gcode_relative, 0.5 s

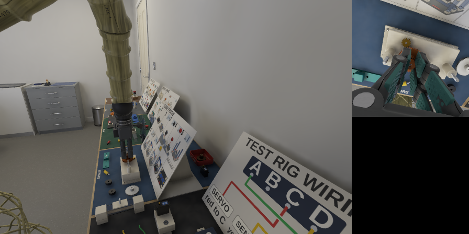R 611 -155 85, -1 -1 -100, -33 -94 1, 11. Camera 356 -850 520, 58 74 -34, 79 -61 1

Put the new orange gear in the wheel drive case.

G91 G1 X-0.2 Y-0.5 Z-9.3 A0.0 B0.0 C0.0 S6.5
